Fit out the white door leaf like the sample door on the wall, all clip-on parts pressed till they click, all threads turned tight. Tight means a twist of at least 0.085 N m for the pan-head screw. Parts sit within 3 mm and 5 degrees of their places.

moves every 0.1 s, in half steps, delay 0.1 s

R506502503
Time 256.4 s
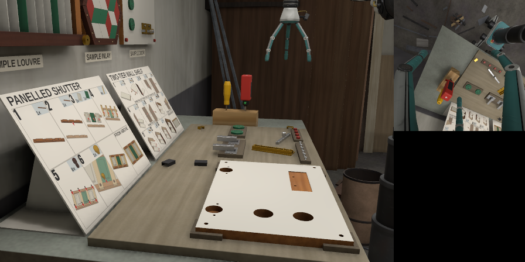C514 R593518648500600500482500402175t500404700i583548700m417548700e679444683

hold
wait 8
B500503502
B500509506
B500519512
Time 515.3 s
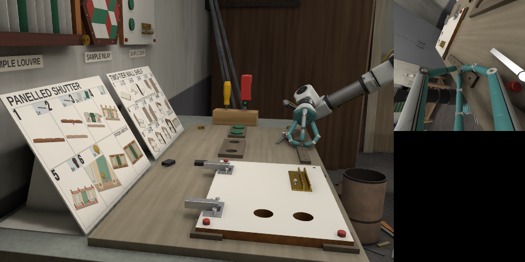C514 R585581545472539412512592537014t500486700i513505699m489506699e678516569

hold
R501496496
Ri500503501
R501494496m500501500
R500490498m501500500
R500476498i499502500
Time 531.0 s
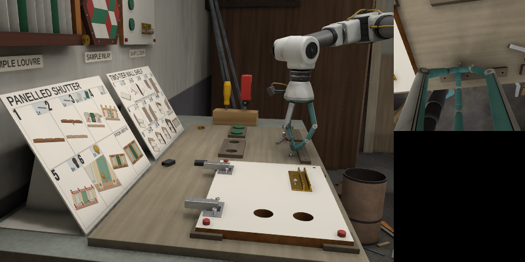C514 R573579523500600500572500569000t500491696i505500696m496500697e643488575

Rt500521491i471484483m529484482
Rt500512495i481489490m520489489
Rt500503499i491495496m509494495
Rt500495502i501501501m499500501
Rt500495502i503502502m498501501
hold
Rt500508498i490494496m510494495
Rt500523490i471484483m528484483
Rt500533483i460478471m540478471
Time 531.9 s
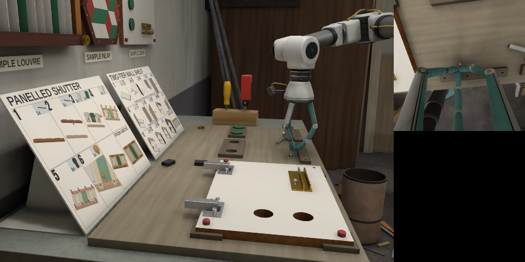C514 R573579523500600500572500569001t500489697i506500697m495499697e643488575

Rt500524489i469483480m532483480
Rt500515494i479488488m522488488
Rt500506498i489493494m512493494
Rt500498501i499499500m502499500
Rt500495502i504502502m497501502
Rt500496502
Rt500499501i500500499m500500499
Rt500516494i480489489m520489489
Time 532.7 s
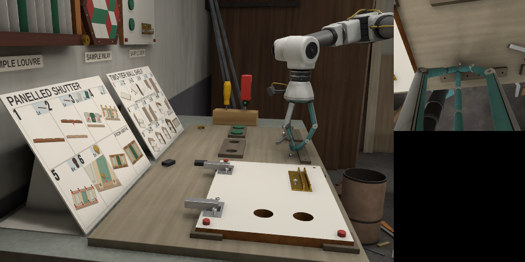C514 R573579523500600500572500569005t500487697i507501697m494500698e643488575

Rt500530486i463480477m537480477
Rt500531484i461479474m539479474
Rt500522490i471484483m530484482
Rt500513494i481489490m520489489
Rt500505498i491495496m510494495
Rt500497502i501501502m500500501
Rt500495502i503502502m497502502
hold
Rt500508497i491495495m510495495
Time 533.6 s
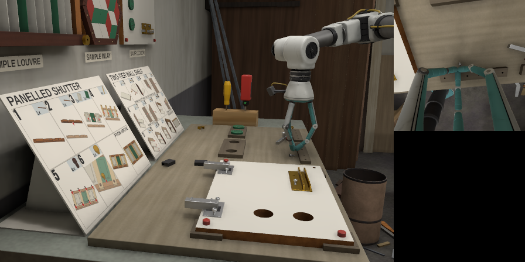C514 R573579523500600500572500569003t500488697i506499697m494499697e643488575

Rt500524490i472485484m529485483
Rt500534483i460478472m540478471
Rt500526488i467482479m534481478
Rt500517493i476487487m524486486
Rt500509497i486492493m514492493
Rt500501500i496498499m504497498
Rt500495502i504502502m497502502
hold
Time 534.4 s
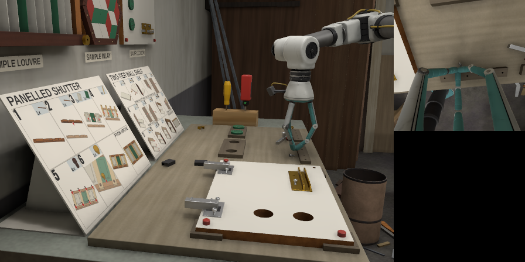C514 R573579523500600500572500569000t500490696i505499696m495499696e643488575

Rm498501501
Rt500509497i489494495m511494495
Rt500524490i470484484m530484483
Rt500532484i460479473m540478473
Rt500523490i470484482m530484481
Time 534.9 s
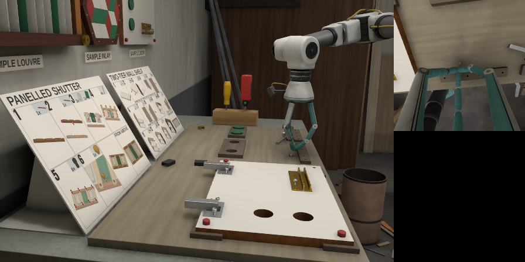C514 R573579523500600500572500569000t500492695i503499695m496498696e643488575

Rt500513495i480489490m521489489
Rt500507498i488493494m513493493
R500500500500512500500t500504499i492496496m508495496
R498502500500524500500t500497501i504502500m496502500
R496504501500536500500t500491503i513508503m487508503
R494504501500540500500t500491503i515508504m485508504
R494504503500540500500t500495502i510506503m490506503
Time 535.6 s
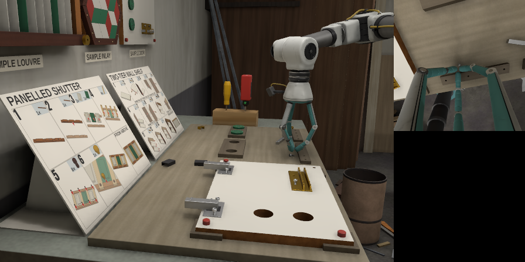C514 R572580523500600500582500558014t500485698i512503697m488503698e642488575

R494504501500540500500i502502501m498502501
R496502499500530500500t500501500i498501500m502501500
Rt500502500i497500500m503501499
Rm503500499
Ri498500500m502500500
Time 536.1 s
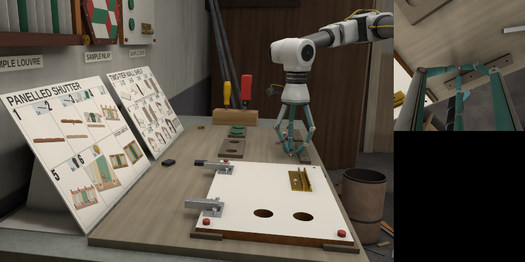C514 R571581524500600500592500539023t500483699i517507699m483507700e641488575

Ri498500500
Rt500501500m501500500
Rm501500500
Ri499500500m501500500
Rm501500500
Rt500501501i499500500m502500500
R502502500
R500506502502502502500
R500510502
R500510502500504500500
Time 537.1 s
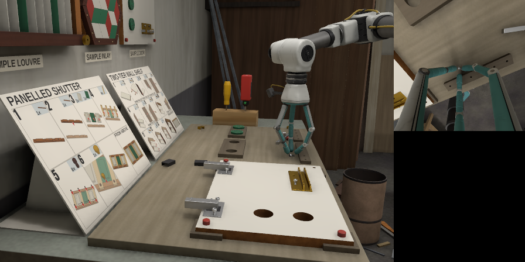C514 R571582524500600500592500538016t500486700i513507699m488507699e641488574

R500510500
R500512500
R502510498
hold
R504496499
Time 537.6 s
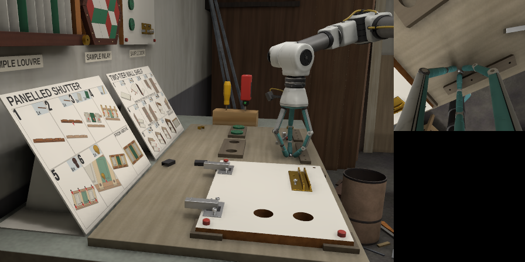C514 R570584524500600500593500537016t500486699i513507699m488508699e640488574

Rt500499500
hold
R502498498
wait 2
Rt500503500i498499500m502498500
Rt500505500i496498500m504497500
hold
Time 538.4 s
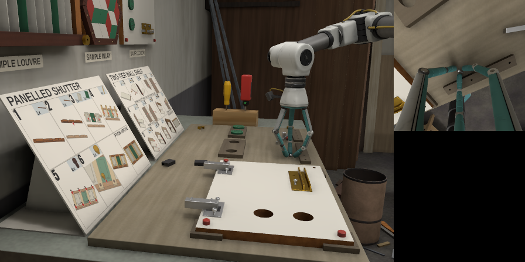C514 R570584524500600500593500537015t500486699i513507699m488507699e640488574

Rt500505500i496498500m504498500
Rt500505500i496498500m504498500
Rt500505500m504498500
Rt500501499i499499499m502499499
Rt500501499
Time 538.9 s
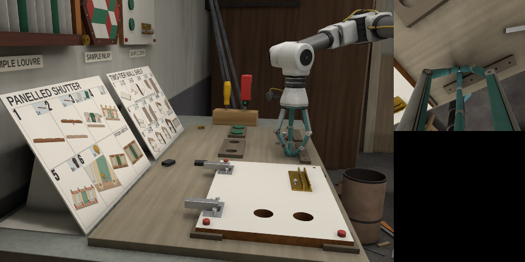C514 R570584524500600500593500537004t500492700i508505700m493505700e640488574

hold
Ri499500500
hold
hold
R502496498500468500500
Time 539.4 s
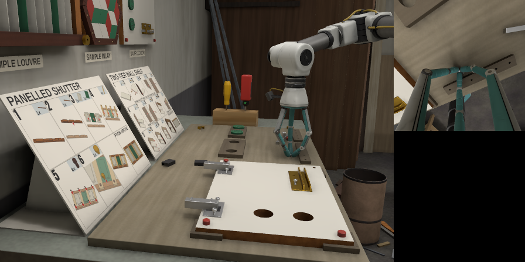C514 R570584524500600500593500537005t500492699i508505699m493505699e640488574

R502496498500434500500
R502496498500410500500
R503498496500404502500i499499500
R503498496500404502500
R504498499500408500500e504502501
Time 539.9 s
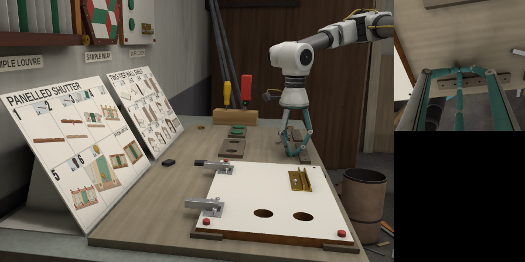C514 R570584524500600500569500573005t500492699i508505699m493505699e640487574

R502496498500434500500
hold
Ri499499499
hold
hold
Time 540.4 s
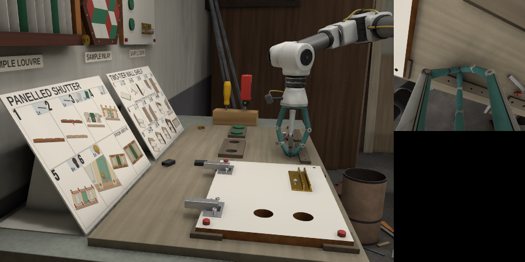C514 R570584524500600500532500595005t500492699i508505700m493505699e640487574

R502506498
R502514498
R502514498m501498500
hold
hold
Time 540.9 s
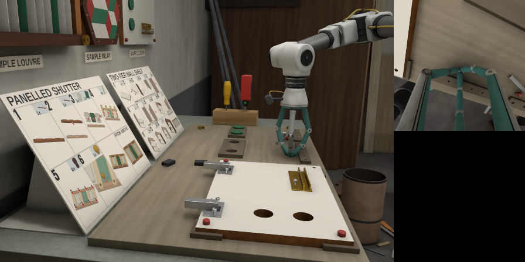C514 R570584524500600500532500595004t500493699i508505699m493505699e640487574

hold
R504508501
R504502501
R502498500
R502494498
R502486498498500502500
